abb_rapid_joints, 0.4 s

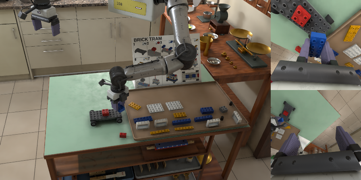R joints 99 28 -88 82 97 -97 54, 593 -139 437, 0 0 -100, 0 -100 0, 94. L joints 56 35 -76 86 63 -82 -58, 538 195 97, 0 0 -100, -95 31 0, 30. Torso joints 469. Base. Camera 1385 711 958, -71 -36 -61, -47 88 4
T_ROB_R: MoveAbsJ [99.3,28.1,-88.0,81.9,97.2,-97.5,54.4], vmax, fine, tool0;
T_ROB_R: g_MoveTo 94.0;
T_ROB_L: MoveAbsJ [55.8,34.8,-76.3,86.4,62.8,-81.8,-58.0], vmax, fine, tool0;
T_ROB_L: g_MoveTo 30.3;
Set_torso [469.4];
Set_base [0.0,0.0,0.0];

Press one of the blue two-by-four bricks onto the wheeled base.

T_ROB_L: MoveAbsJ [60.3,24.1,-78.6,75.2,64.0,-82.0,-76.1], vmax, fine, tool0;
T_ROB_L: g_MoveTo 0.0;
